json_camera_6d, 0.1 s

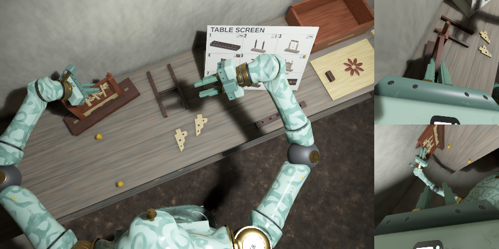R 42 -110 884, -90 24 36, 41 72 57, 30. L -352 -137 1087, 51 -15 85, 58 79 -21, 10. Base. Camera 1212, 0 -26 -96
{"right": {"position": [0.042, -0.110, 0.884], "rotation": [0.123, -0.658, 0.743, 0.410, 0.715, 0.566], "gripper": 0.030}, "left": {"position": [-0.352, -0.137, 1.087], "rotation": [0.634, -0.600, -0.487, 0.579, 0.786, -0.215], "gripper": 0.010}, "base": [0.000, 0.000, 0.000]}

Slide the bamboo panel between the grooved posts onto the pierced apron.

{"right": {"position": [0.042, -0.110, 0.884], "rotation": [0.123, -0.658, 0.743, 0.410, 0.715, 0.566], "gripper": 0.030}, "left": {"position": [-0.351, -0.137, 1.087], "rotation": [0.634, -0.604, -0.483, 0.577, 0.785, -0.224], "gripper": 0.000}, "base": [0.000, 0.000, 0.000]}
